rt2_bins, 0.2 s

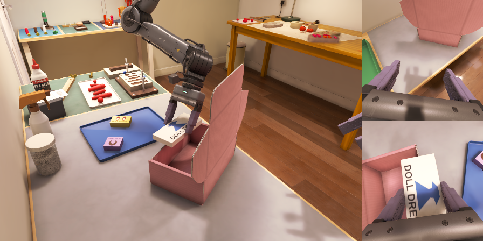R 382 -223 138, 48 -26 -84, -46 -89 1, 75. L 507 221 231, 11 -80 -59, -96 7 -27, 94. Base. Camera 1064 -110 580, -84 -13 -52, -15 99 0

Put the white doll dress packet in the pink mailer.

0 152 154 112 129 128 142 62 128 128 128 128 128 128 0 128 128 128
